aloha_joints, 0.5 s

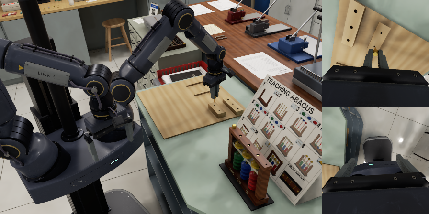R joints -56 22 -10 107 -11 67 52, 308 16 1040, 0 0 -100, 0 -100 0, 110. L joints 60 29 -29 90 17 44 -93, 128 660 837, 0 0 -100, 3 -100 0, 14. Torso joints 506. Base. Camera 927 -244 1613, -67 48 -57, 63 77 -9
[1.051, 0.514, -0.514, 1.569, 0.298, 0.774, -1.617, 0.12, -0.973, 0.382, -0.171, 1.865, -0.192, 1.164, 0.906, 1.00, 0.506, 0.000, 0.000, 0.000]

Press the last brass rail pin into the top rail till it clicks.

[0.722, 0.327, -0.571, 1.666, 0.088, 0.859, -1.334, 0.00, -0.973, 0.383, -0.170, 1.864, -0.191, 1.164, 0.907, 1.00, 0.506, 0.000, 0.000, 0.000]
